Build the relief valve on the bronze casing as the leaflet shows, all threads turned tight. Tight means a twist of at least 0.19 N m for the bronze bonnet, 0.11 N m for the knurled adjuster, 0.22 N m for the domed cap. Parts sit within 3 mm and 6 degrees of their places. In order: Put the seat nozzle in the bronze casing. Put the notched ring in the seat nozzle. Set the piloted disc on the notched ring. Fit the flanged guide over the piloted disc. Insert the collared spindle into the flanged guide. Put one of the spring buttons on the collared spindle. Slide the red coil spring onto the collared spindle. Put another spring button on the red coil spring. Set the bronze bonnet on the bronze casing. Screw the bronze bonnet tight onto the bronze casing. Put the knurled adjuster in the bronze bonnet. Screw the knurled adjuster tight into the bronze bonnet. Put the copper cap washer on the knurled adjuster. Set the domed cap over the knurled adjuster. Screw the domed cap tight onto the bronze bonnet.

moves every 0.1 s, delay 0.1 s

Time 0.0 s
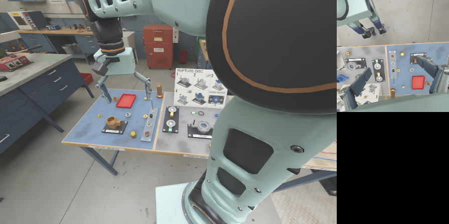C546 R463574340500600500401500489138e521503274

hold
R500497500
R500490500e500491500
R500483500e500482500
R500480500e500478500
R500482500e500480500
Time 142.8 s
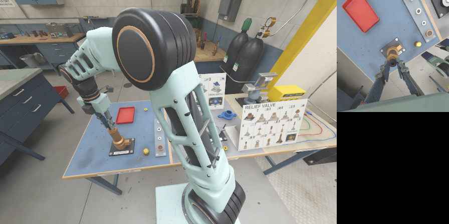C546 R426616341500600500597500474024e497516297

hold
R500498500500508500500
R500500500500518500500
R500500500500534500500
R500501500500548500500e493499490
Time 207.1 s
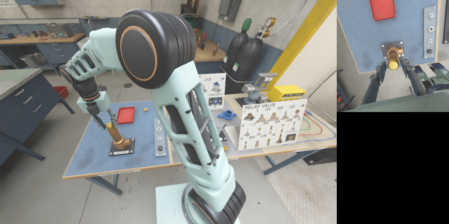C546 R426616342500600500597500525047e497517299

R500500500500500500500
hold
R500500500500500500476
hold
hold
hold
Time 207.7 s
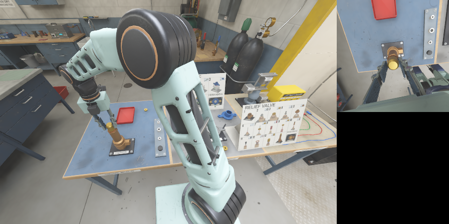C545 R426616342500600500597500525035e497517299

hold
hold
R500500500500504500500
R500500500500522500500
R499500500500542500500
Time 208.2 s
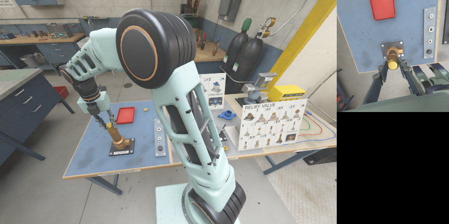C546 R426616341500600500599500511035e497517298

R499500500500551500500
R500500500500552500500
R500500500500553500500
R500500500500553500500
R500500500500553500500
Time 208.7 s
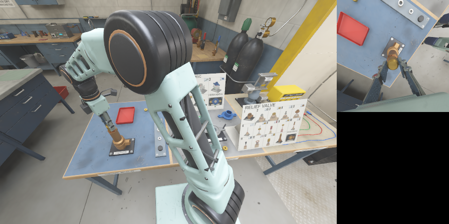C546 R426616342500600500565500424035e494516295

R500500500500553500500e492500490
R500500500500552500500
R500500500500552500500
R500500500500553500500
R500500500500552500500
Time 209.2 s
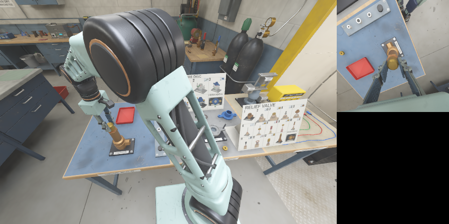C546 R426616342500600500472500404035e491516290

R500500500500553500500
R500500499499553500500
R500500499499552500500
R500500499500552500500e492502490
R500500499500552500500
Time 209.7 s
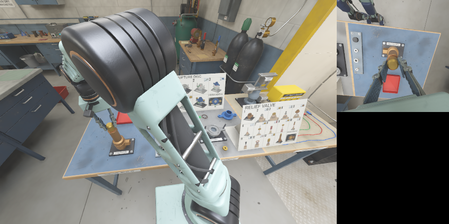C546 R426616342500600500404500471035e487517286

R500500499500553500500
R500500499500553500500
R499500499500554500500
R499499499500553500500
R499499499500553500500
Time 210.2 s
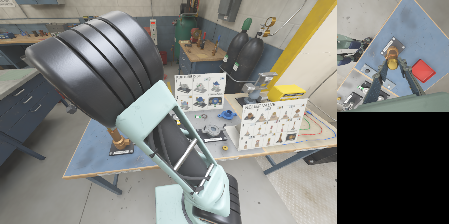C546 R426616342500600500424500565035e484518281

R499499499500553500500e490504490
R499499499500553500500
R499499499500552500500
R499499500500550500500
R499499500500530500500
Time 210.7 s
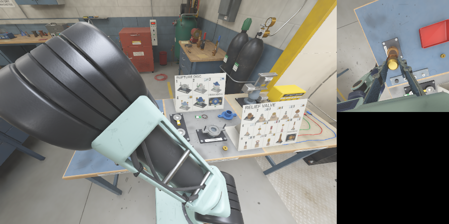C546 R426616342500600500511500599035e479520277

R499499500500510500500
hold
hold
R499499500500499500512
hold
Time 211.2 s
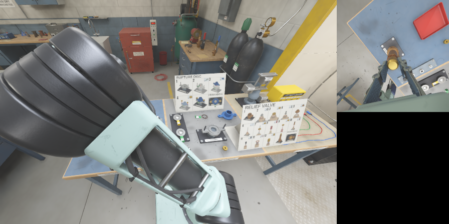C546 R426616342500600500520500598037e478520276

hold
R501500500500500500500
R501500500500488500500
R501501500500465500500
R500501500500450500500
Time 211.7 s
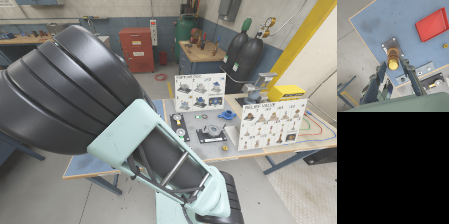C545 R426616342500600500497500600047e480519278

R500500501500444501500
R500499500500445501500e507496508
R500500500500445500500
R499500499500445500500
R500500501500445500500
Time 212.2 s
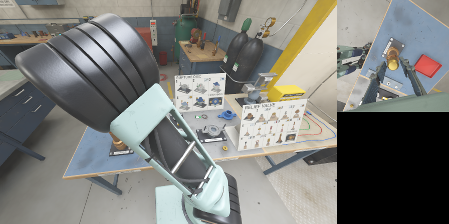C545 R426616341500600500412500547047e484517282

R501499501500444500500
R500500500500444500500
R500500500500446500500
R500500500500445500500
R500500500500445500500
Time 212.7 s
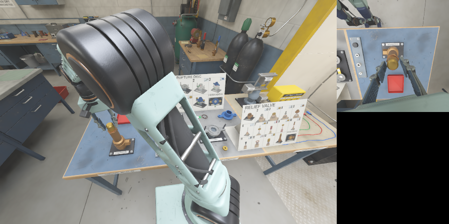C546 R426616342500600500415500447047e488516287

R500500500500444500500e504500506
R500500500500445500500
R500500500500445500500
R500500500500445500500
R500500500500444500500
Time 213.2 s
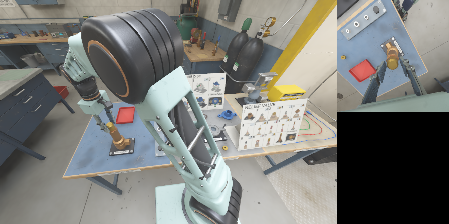C546 R426616342500600500503500400047e492516291

R500500499500444500500
R500500500500445500500
R500500500500445500500
R500500500500445500500
R500500500500444500500e504500506
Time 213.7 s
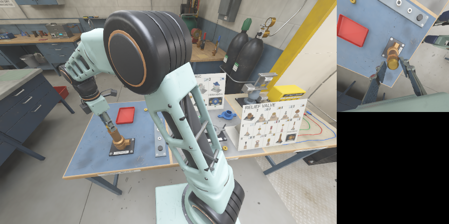C546 R426616341500600500588500453047e495516296

R501500500500445500500
R500500500500452500500
R500501500500468500500
R500501500500483500500
R500501500500493500500
